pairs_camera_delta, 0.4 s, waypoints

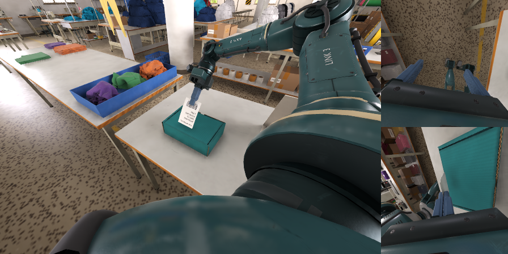R 10 -101 528, -36 92 18, 44 0 90, 0. L -465 78 176, 0 70 71, 82 -41 41, 100. Base. Head -35 45. Camera 1287, 0 -71 -71

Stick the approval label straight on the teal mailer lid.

R: position x=+2 y=+18 z=+27 rotation rx=-0.1 ry=+0.0 rz=+0.0 | L: position x=+0 y=+0 z=+0 | head pan=-0.2 tilt=+0.0
